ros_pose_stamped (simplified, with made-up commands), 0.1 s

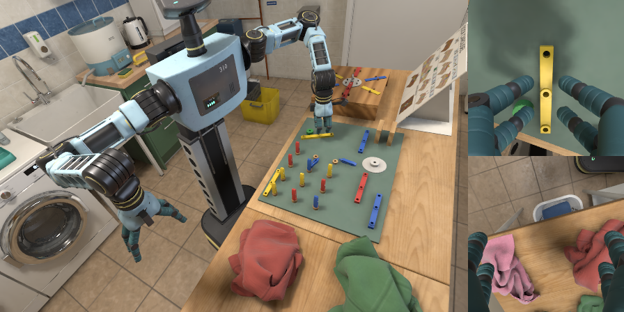R 361 -441 258, 0 0 -100, 0 100 0, 112, tips 19 -66 131, 19 66 131, -19 66 131, -19 -66 131. L 333 312 60, 0 0 -100, 67 -74 0, 23, tips 19 20 131, 19 -20 131, -19 -20 131, -19 20 131. Base. Camera 796 -450 776, -62 40 -68, 67 71 -19
right_pose: {position: {x: 0.3607, y: -0.4406, z: 0.2578}, orientation: {x: 0.000, y: -1.000, z: 0.000, w: 0.001}}
right_gripper: {position: 0.1117}
right_thumb: {thumb_x: 0.0186, thumb_y: -0.0658, thumb_z: 0.1312}
right_index: {index_x: 0.0186, index_y: 0.0657, index_z: 0.1312}
right_middle: {middle_x: -0.0186, middle_y: 0.0657, middle_z: 0.1312}
right_ring: {ring_x: -0.0186, ring_y: -0.0657, ring_z: 0.1312}
left_pose: {position: {x: 0.3329, y: 0.3120, z: 0.0600}, orientation: {x: -0.932, y: -0.362, z: 0.000, w: 0.000}}
left_gripper: {position: 0.0232}
left_thumb: {thumb_x: 0.0187, thumb_y: 0.0197, thumb_z: 0.1308}
left_index: {index_x: 0.0186, index_y: -0.0197, index_z: 0.1308}
left_middle: {middle_x: -0.0186, middle_y: -0.0205, middle_z: 0.1311}
left_ring: {ring_x: -0.0186, ring_y: 0.0199, ring_z: 0.1309}
base: {forward: 0.0000, left: 0.0000, turn_left: 0.000}

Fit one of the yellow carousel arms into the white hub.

right_pose: {position: {x: 0.3609, y: -0.4406, z: 0.2577}, orientation: {x: 0.000, y: -1.000, z: 0.000, w: 0.000}}
left_pose: {position: {x: 0.3325, y: 0.3115, z: 0.0269}, orientation: {x: -0.932, y: -0.362, z: -0.002, w: 0.000}}
left_gripper: {position: 0.0231}
left_thumb: {thumb_x: 0.0187, thumb_y: 0.0197, thumb_z: 0.1309}
left_index: {index_x: 0.0186, index_y: -0.0195, index_z: 0.1308}
left_middle: {middle_x: -0.0186, middle_y: -0.0205, middle_z: 0.1310}
left_ring: {ring_x: -0.0186, ring_y: 0.0197, ring_z: 0.1309}
